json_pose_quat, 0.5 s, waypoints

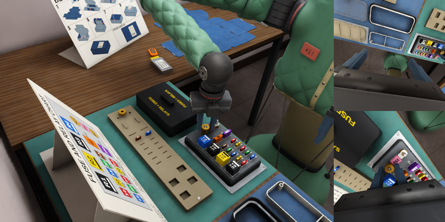R 613 -71 69, 0 0 -100, -84 54 0, 29. L 615 283 279, 0 0 -100, 0 -100 0, 110. Camera 1098 324 686, -47 -57 -68, -79 61 3
{"right": {"position": [0.613, -0.071, 0.069], "rotation": [0.000, 0.478, -0.879, 0.000], "gripper": 0.029}, "left": {"position": [0.615, 0.283, 0.279], "rotation": [0.000, -1.000, -0.001, 0.001], "gripper": 0.110}}

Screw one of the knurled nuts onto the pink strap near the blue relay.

{"right": {"position": [0.613, -0.071, 0.070], "rotation": [0.002, 0.257, -0.966, 0.000], "gripper": 0.016}}
